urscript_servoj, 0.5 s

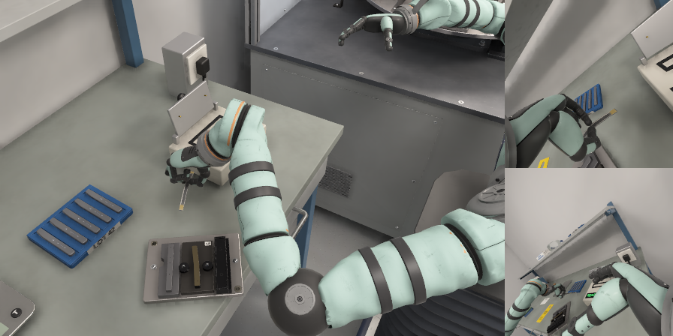R joints 29 76 -7 136 -99 30 -100, 415 -125 266, -7 98 -17, 100 7 -3, 81, tips 13 -10 103, 18 89 104, 3 90 105. L joints 59 57 -32 102 76 -114 100, 595 289 115, 7 3 -100, -92 -38 -8, 0, tips 15 -31 90, 15 -48 91, 5 -38 55. Torso joints 226. Camera 191 734 743, 36 -61 -70, -87 -50 0
servoj([0.5059, 1.3349, -0.1306, 2.3700, -1.7250, 0.5211, -1.7521]) # right
rq_move(0) # right
set_thumb([0.013, -0.010, 0.103]) # right
set_index([0.018, 0.089, 0.104]) # right
set_middle([0.003, 0.090, 0.105]) # right
servoj([1.0330, 0.9909, -0.5553, 1.7834, 1.3225, -1.9902, 1.7384]) # left
rq_move(255) # left
set_thumb([0.015, -0.031, 0.090]) # left
set_index([0.015, -0.048, 0.091]) # left
set_middle([0.005, -0.038, 0.055]) # left
set_torso([0.226])

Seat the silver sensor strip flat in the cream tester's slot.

servoj([0.5040, 1.3354, -0.1288, 2.3704, -1.7234, 0.5205, -1.7533]) # right
servoj([1.1804, 0.7480, -0.6535, 1.6454, 1.1705, -1.8318, 1.5129]) # left
set_thumb([0.015, -0.034, 0.089]) # left
set_index([0.015, -0.045, 0.090]) # left
